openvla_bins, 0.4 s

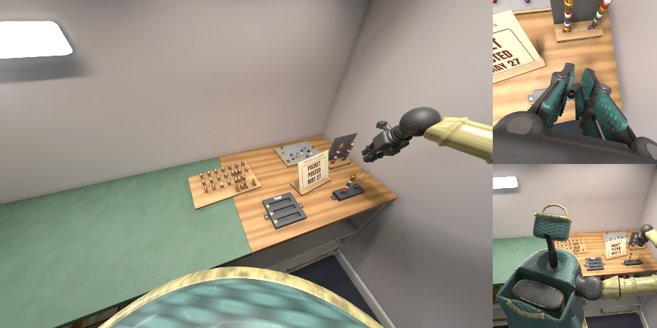R 532 -38 711, 4 39 92, 100 7 -7, 13. Base. Camera 670, 0 -73 -68

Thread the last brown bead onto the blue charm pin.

138 142 128 127 124 125 26 128 128 128
